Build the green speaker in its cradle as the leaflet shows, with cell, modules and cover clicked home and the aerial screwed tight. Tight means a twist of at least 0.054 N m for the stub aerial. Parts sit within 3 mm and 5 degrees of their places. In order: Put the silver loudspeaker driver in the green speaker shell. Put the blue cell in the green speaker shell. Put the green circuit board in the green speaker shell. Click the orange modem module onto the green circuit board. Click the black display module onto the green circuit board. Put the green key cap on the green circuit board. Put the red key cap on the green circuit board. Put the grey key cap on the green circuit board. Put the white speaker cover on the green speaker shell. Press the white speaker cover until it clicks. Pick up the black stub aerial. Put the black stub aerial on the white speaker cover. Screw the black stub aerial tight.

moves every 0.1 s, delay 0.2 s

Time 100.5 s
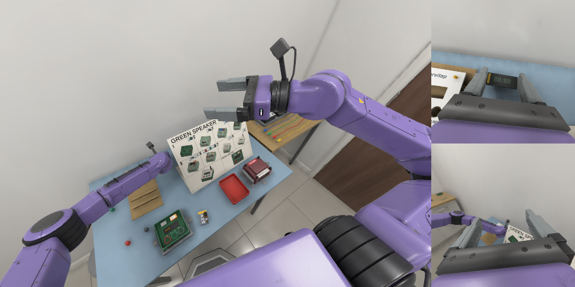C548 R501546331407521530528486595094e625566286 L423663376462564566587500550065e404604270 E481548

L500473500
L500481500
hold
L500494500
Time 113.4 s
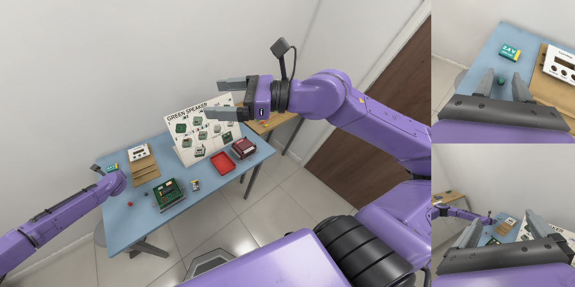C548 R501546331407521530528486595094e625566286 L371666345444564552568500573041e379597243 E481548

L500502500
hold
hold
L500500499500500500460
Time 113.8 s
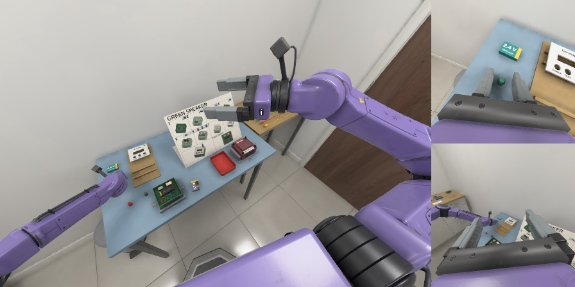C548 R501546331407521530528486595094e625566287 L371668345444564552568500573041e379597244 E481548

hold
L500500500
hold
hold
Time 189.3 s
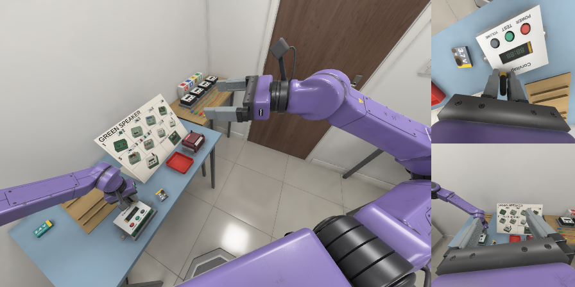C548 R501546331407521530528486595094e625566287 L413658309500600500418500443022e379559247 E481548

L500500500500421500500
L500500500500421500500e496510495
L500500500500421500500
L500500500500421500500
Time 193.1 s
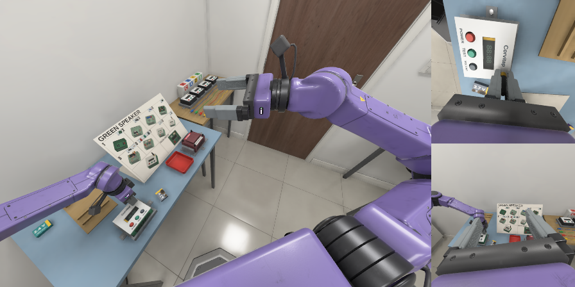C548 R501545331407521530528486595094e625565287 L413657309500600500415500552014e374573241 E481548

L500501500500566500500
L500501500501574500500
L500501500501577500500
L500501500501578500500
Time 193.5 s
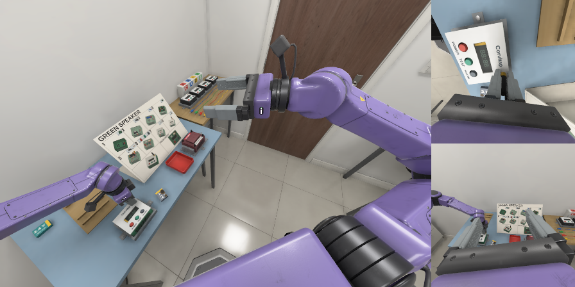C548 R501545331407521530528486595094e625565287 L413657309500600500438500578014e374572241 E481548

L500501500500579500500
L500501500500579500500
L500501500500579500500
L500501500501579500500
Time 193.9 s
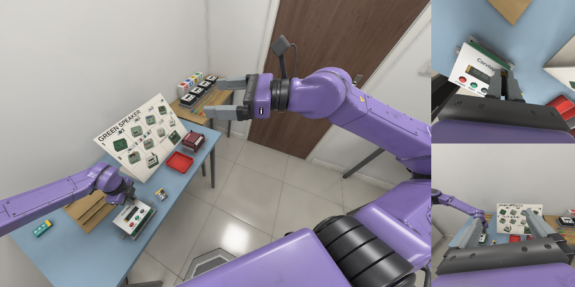C548 R501545331407521530528486595094e625565287 L413657309500600500524500597014e375568243 E481548

L500502500501579500500e501495502
L500502500501579500500
L500502500500579500500
L500501499500579500500
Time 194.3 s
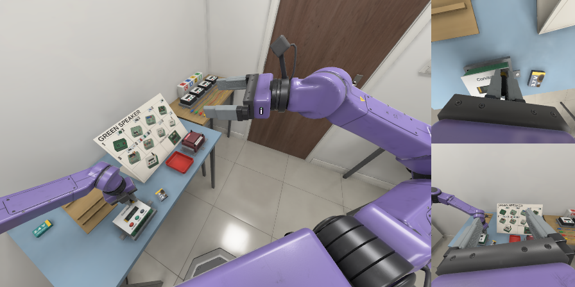C548 R501545331407521530528486595094e625565287 L413658310500600500583500557014e376566244 E481548

L500501499500579500500
L500501499500579500500
L499501499500579500500
L499501500500579500500
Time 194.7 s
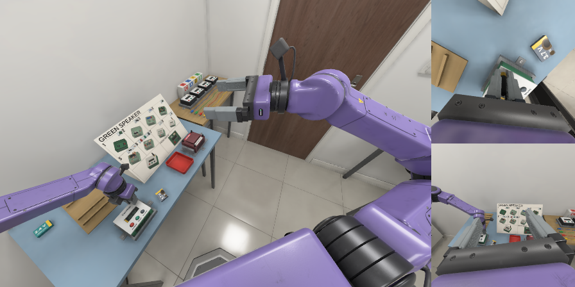C548 R501546331407521530528486595094e625566287 L413658310500600500597500477014e376565244 E481548

L499501500500579500500
L499501500500579500500
L499501500500579500500
L499501500500579500500
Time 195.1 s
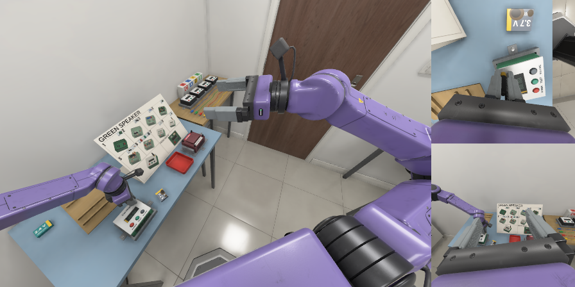C548 R501546331407521530528486595094e625566287 L413658309500600500549500413014e377562246 E481548

L499501500500579500500e501496501
L500501500500579500500
L500501500500579500500
L500501500500578500500
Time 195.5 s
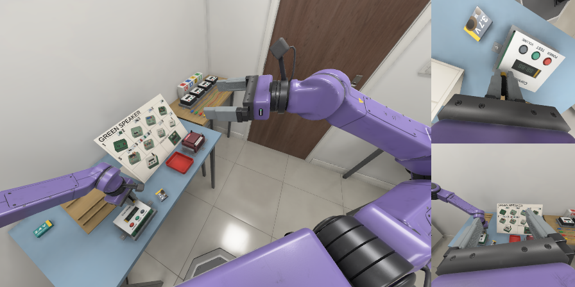C548 R501546331407521530528486595094e625566287 L413658309500600500468500405014e378560247 E481548

L500501500500571500500
L500501500500560500510
L500501500500541500508
hold
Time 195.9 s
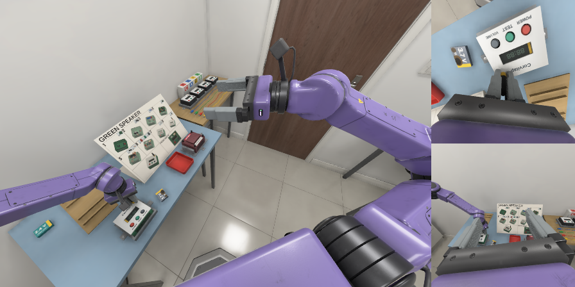C548 R501546331407521530528486595094e625566287 L413659309500600500409500458014e379558247 E481548

L500500500500510500500
hold
hold
hold
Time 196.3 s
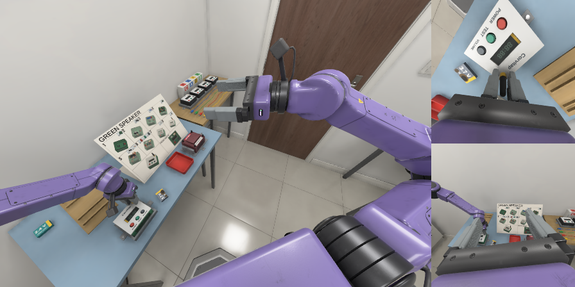C548 R501546331407521530528486595094e625566287 L413659309500600500400500492022e379558248 E481548

hold
L500499500500477500500
L500499500500454500500
L500499500500435500500
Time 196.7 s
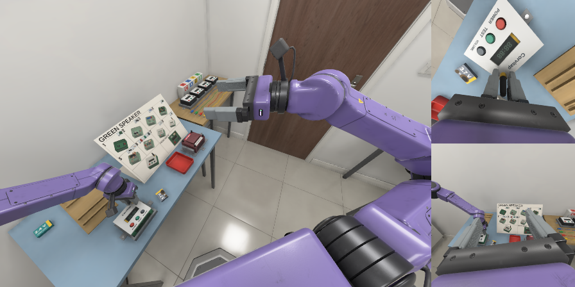C548 R501546331407521530528486595094e625566287 L413659309500600500400500492022e379558248 E481548

L500500500500426500500
L499500500500423500500
L500500500500421500500
L500499500500421500500
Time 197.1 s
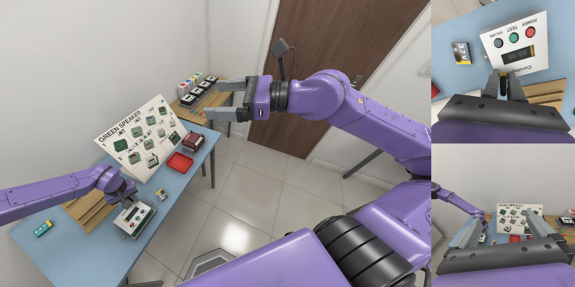C548 R501546331407521530528486595094e625566287 L413659309500600500425500434022e379559247 E481548

L500500500500421500500
L500500500500421500500
L500500500500421500500
L500500500500421500500e496511495
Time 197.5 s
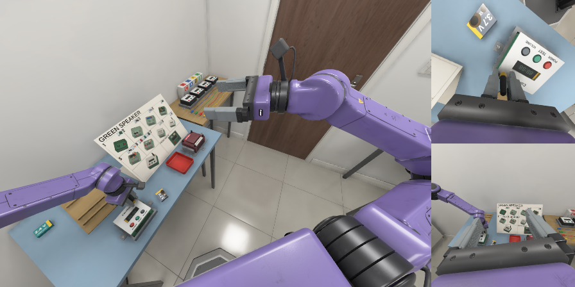C548 R501546331407521530528486595094e625566287 L413659309500600500498500400022e378560246 E481548

L500500500500421500500
L500500499500421500500
L500500500500421500500
L500500500500421500500
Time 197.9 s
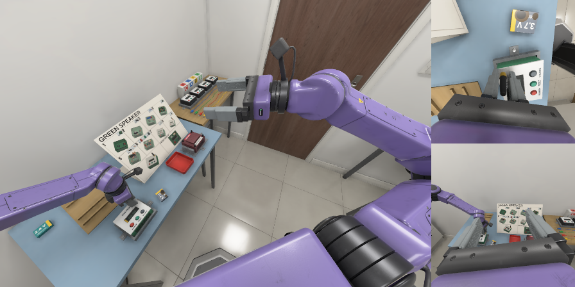C548 R501546331407521530528486595094e625566287 L413658309500600500579500439022e377564245 E481548

L500500500500421500500
L500500500500421500500
L500500500500421500500
L500500500500421500500
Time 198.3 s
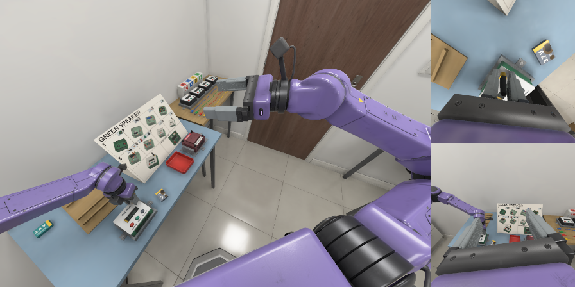C548 R501546331407521530528486595094e625566287 L413658309501600500598499517022e376566244 E481548

L500500500500421500500
L500500500499421500500
L500500500499421500500
L500500500500421500500
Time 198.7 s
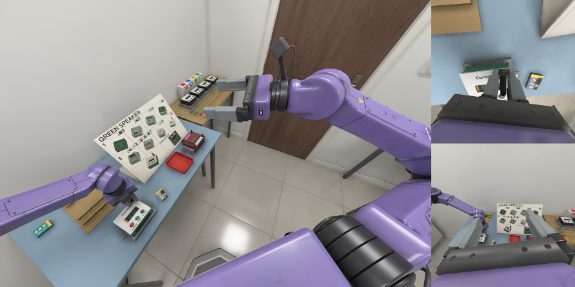C548 R501546331407521530528486595094e625566287 L413658309500600500562499578022e375568243 E481548

L500500499500421500500
L500500500500421500500
L500500500500424500500
L500500500500437500500
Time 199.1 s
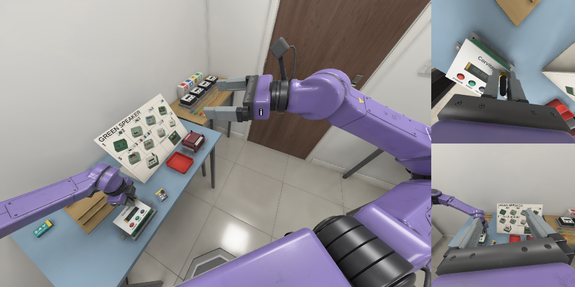C548 R501546331407521530528486595094e625566287 L413658309500600500484500599022e375570242 E481548

L500500500500455500500
L500500500500473500500
hold
hold
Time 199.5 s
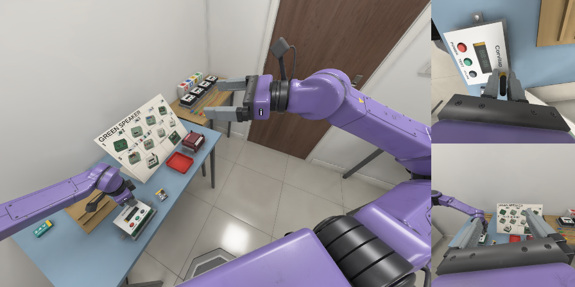C548 R501546331407521530528486595094e625566287 L413658309500600500428500570022e374572241 E481548

L500500500500498500495
hold
L500500500500500500495
hold
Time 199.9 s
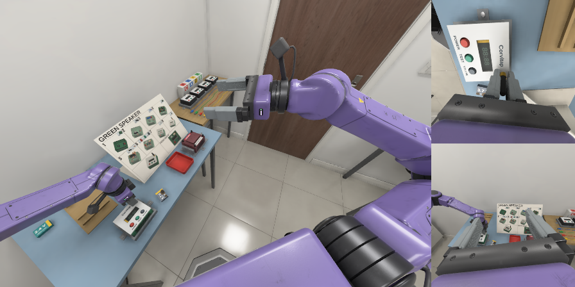C548 R501546331407521530528486595094e625566287 L413658309500600500423500564017e374572241 E481548

L500500500500500500496
hold
L500500500500500500496
L500500500500500500505
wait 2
L500500500500523500500e500500500
L500500500500547500500
L500500500500566500500
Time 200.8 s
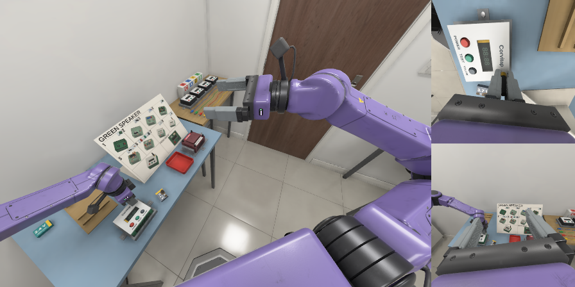C548 R501546331407521530528486595094e625566287 L413658309500600500425500566013e374572241 E481548

L500500500500574500500
L500500500500577500500
L500500500500579500500
L500501500500579500500
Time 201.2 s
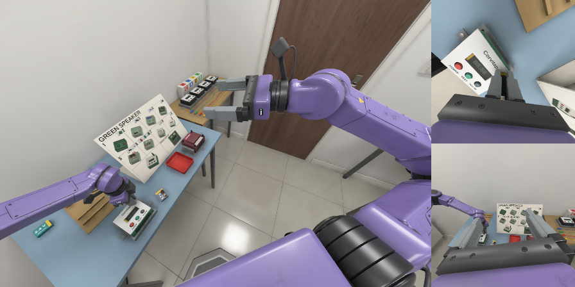C548 R501546331407521530528486595094e625566287 L413658309500600500477500597013e375571242 E481548

L500501500500579500500
L500501500500579500500
L500501500501579500500
L500501500501579500500
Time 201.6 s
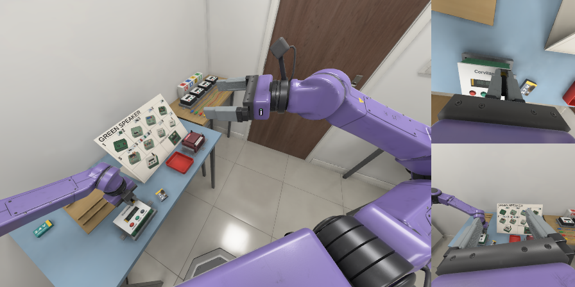C548 R501546331407521530528486595094e625566287 L413658310500600500565500576013e375568243 E481548

L500501500501579500500e501495501
L500501500500579500500
L500501500500579500500
L500501500500579500500
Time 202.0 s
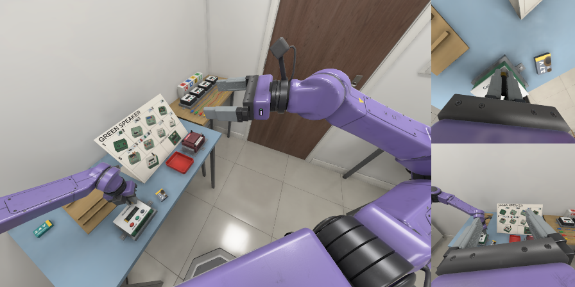C548 R501546331407521530528486595094e625566287 L413658310500600500599500514013e376566244 E481548

L500501500500579500500
L500501500500579500500
L500501500500579500500
L500501500500579500500
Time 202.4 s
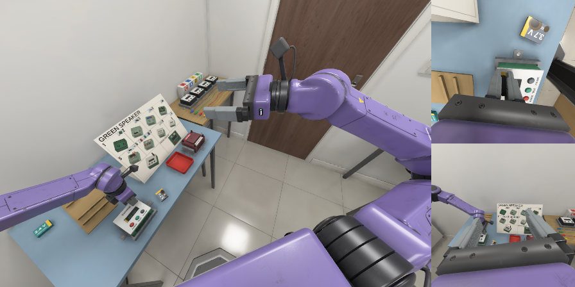C548 R501546331407521530528486595094e625566287 L413659310500600500577500436013e377564245 E481548

L500501500500579500500
L500501500500579500500
L500501500500576500500
L500501500500561500500
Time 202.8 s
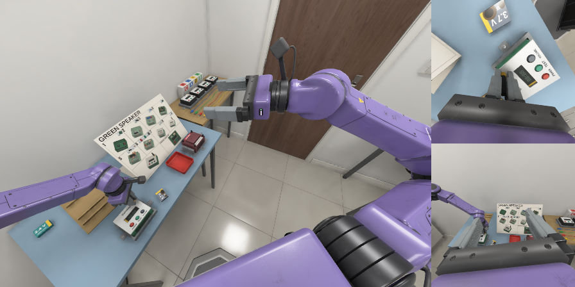C548 R501546331407521530528486595094e625566287 L413659310500600500505500400013e378561246 E481548

L500501500500543500500
L500501500500525500500
hold
hold
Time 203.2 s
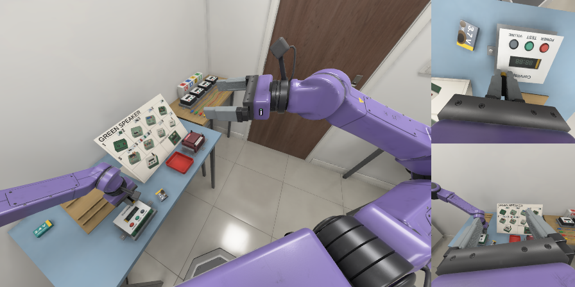C548 R501546331407521530528486595094e625566287 L413659310500600500446500416013e378559247 E481548

hold
hold
hold
hold
L500501500500514500500
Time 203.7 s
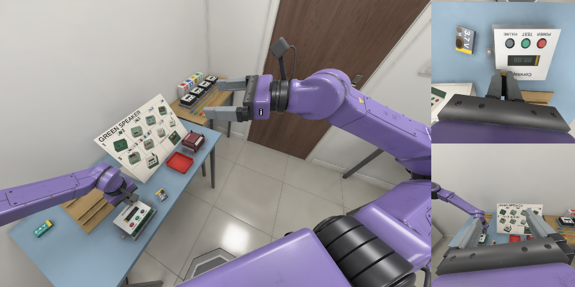C548 R501546331407521530528486595094e625566287 L413659310500600500440500420013e379559247 E481548

L500501500500526500500
L500501500500527500500
hold
L499501500
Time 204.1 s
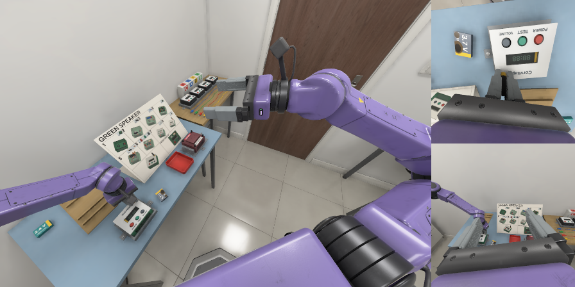C548 R501546331407521530528486595094e625566287 L413659310500600500429500430013e379558248 E481548

hold
hold
hold
hold
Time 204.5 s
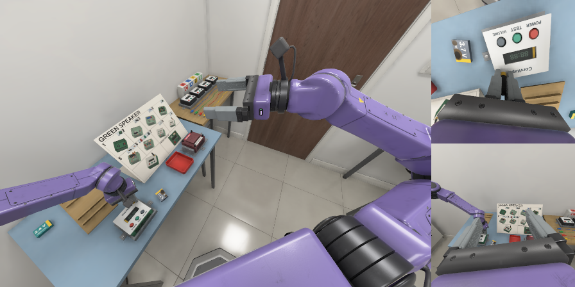C548 R501546331407521530528486595094e625566287 L413659309500600500422500438013e379558248 E481548

L499501500500515500500
L499501500500527500500
L499501500500528500500
hold
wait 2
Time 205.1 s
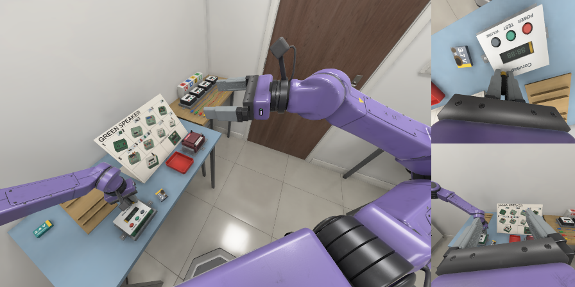C548 R501546331407521530528486595094e625566287 L413659310500600500411500454014e379558248 E481548

hold
hold
hold
L500500499500500500510
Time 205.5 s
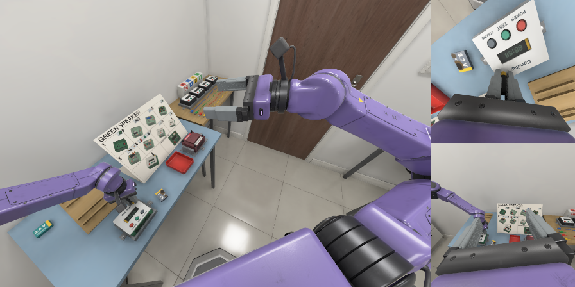C548 R501546331407521530528486595094e625566287 L413659310500600500408500460014e379558248 E481548

L500500500500500500508
hold
hold
L501495501
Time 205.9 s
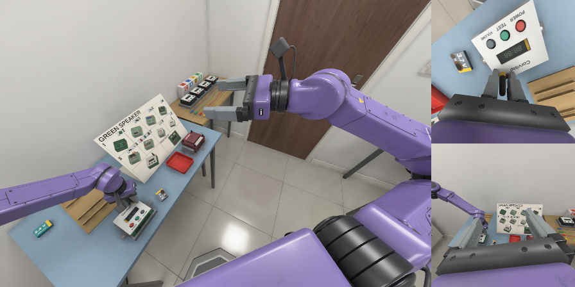C548 R501546331407521530528486595094e625566287 L413659309500600500408500461022e379558248 E481548

L501490500
L500480500
L500470499
L500459497
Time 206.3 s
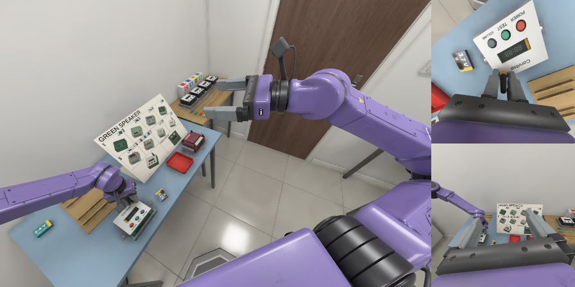C548 R501546331407521530528486595094e625566287 L413657310500600500408500461022e379557248 E481548

L501451495
L504449487
L507451478500500499540e494485467
L511458467500500499540e491492461
